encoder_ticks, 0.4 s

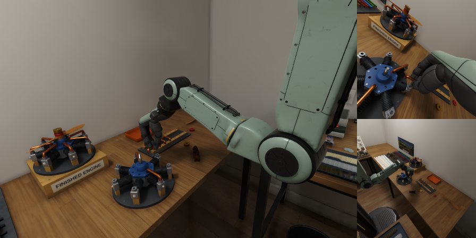R joints 6 -2 113 4 -73 -8, 556 -20 116, 1 -1 -100, 100 3 1, 3, tips 20 42 148, 31 64 150, 8 65 149, -13 51 68. Torso joints 734. Base. Camera 51 380 475, 62 -68 -38, -75 -66 -5
2121,2022,3331,2099,1214,1955,3,20,42,148,31,64,150,8,65,149,-13,51,68,734,0,0,2048

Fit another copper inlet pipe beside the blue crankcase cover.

2123,2008,3325,2179,1211,1840,0,22,61,142,29,54,146,7,56,145,-13,51,68,734,0,0,2048
